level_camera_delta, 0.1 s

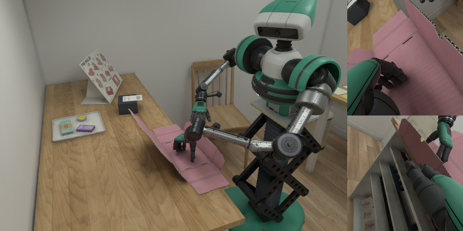R 137 768 1303, -4 95 -31, -14 -32 -94, 29, tips 55 104 74, 27 143 97, 4 153 102, -18 145 97, -39 122 87. L 44 738 1010, -2 100 0, 41 1 -91, 76, tips 16 -2 124, 21 -92 125, 4 -94 125, -13 -93 122, -28 -93 108. Base. Camera 1605, -1 47 88, 100 2 0

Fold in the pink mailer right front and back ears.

R491501521501500500499t500500500i500500500r501499501l500502497 L501512500499500499501t499498500i500499500m501496501r500500500l500499499 B500500500
